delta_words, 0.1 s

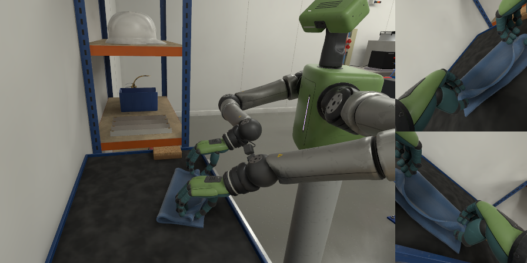R 12 431 756, -34 94 3, -94 -34 -7, 21, tips 15 29 124, 21 65 125, 4 65 125, -13 65 122, -27 67 109. L -2 432 555, -34 94 3, 91 33 -26, 22, tips 15 -29 124, 21 -65 125, 4 -65 125, -13 -65 122, -27 -67 109. Camera 464, 1 35 93, 100 -3 0

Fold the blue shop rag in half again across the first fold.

R right 6 up 2 open 10t500495500i500505500m500505500r500506500l500506500 L right 7 up 2 near 1 open 10t500505500i500495500m500495500r500494500l500493500
